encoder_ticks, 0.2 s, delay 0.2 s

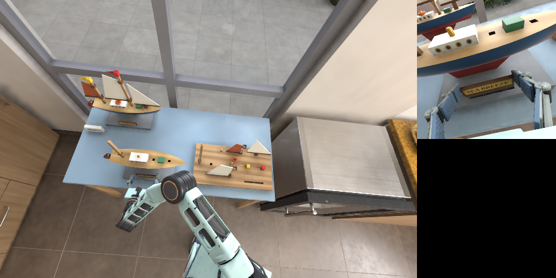R joints -60 84 44 94 52 -88 146, 212 569 31, 77 33 -54, 39 -92 0, 109. Torso joints 440. Base. Camera 102 232 1076, 41 12 -91, 45 -89 8
1364,3006,2549,3116,2640,1051,3715,109,440,0,0,2048

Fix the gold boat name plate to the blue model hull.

1367,3014,2546,3109,2636,1060,3714,99,440,0,0,2048
